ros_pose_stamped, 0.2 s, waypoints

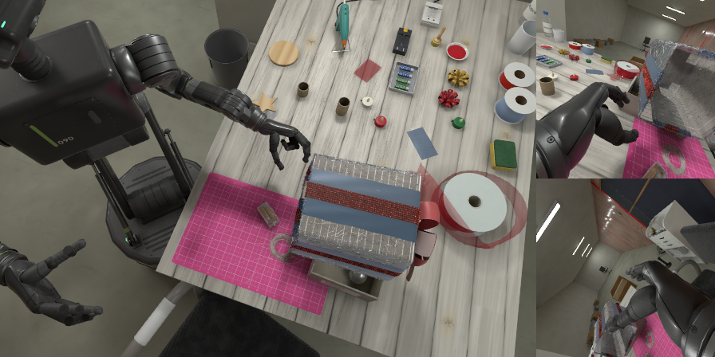R 455 -40 442, 15 99 6, 99 -14 -6, 96, tips 15 -12 123, 21 106 124, 4 106 125, -13 107 122, -28 104 102. L 309 464 152, 84 -8 -54, -17 -98 -12, 56, tips 15 -11 124, 24 -82 126, 6 -82 125, -10 -40 66, -22 -39 60. Camera 668 217 1107, -33 16 -93, 44 90 -1
right_pose: {position: {x: 0.4547, y: -0.0404, z: 0.4422}, orientation: {x: -0.534, y: -0.431, z: -0.536, w: 0.492}}
right_gripper: {position: 0.0960}
right_thumb: {thumb_x: 0.0149, thumb_y: -0.0120, thumb_z: 0.1231}
right_index: {index_x: 0.0211, index_y: 0.1056, index_z: 0.1242}
right_middle: {middle_x: 0.0039, middle_y: 0.1063, middle_z: 0.1253}
right_ring: {ring_x: -0.0125, ring_y: 0.1067, ring_z: 0.1216}
right_little: {little_x: -0.0281, little_y: 0.1043, little_z: 0.1022}
left_pose: {position: {x: 0.3087, y: 0.4641, z: 0.1520}, orientation: {x: -0.872, y: 0.104, z: -0.479, w: 0.013}}
left_gripper: {position: 0.0556}
left_thumb: {thumb_x: 0.0151, thumb_y: -0.0113, thumb_z: 0.1244}
left_index: {index_x: 0.0238, index_y: -0.0820, index_z: 0.1256}
left_middle: {middle_x: 0.0061, middle_y: -0.0819, middle_z: 0.1254}
left_ring: {ring_x: -0.0097, ring_y: -0.0402, ring_z: 0.0656}
left_little: {little_x: -0.0216, little_y: -0.0392, little_z: 0.0600}

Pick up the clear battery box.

right_pose: {position: {x: 0.4545, y: -0.0400, z: 0.4419}, orientation: {x: -0.534, y: -0.431, z: -0.536, w: 0.492}}
left_pose: {position: {x: 0.3214, y: 0.4455, z: 0.1205}, orientation: {x: -0.910, y: 0.072, z: -0.408, w: 0.017}}
left_gripper: {position: 0.0559}
left_thumb: {thumb_x: 0.0152, thumb_y: -0.0110, thumb_z: 0.1244}
left_index: {index_x: 0.0238, index_y: -0.0822, index_z: 0.1256}
left_middle: {middle_x: 0.0068, middle_y: -0.0821, middle_z: 0.1254}
left_ring: {ring_x: -0.0097, ring_y: -0.0402, ring_z: 0.0655}
left_little: {little_x: -0.0214, little_y: -0.0392, little_z: 0.0602}
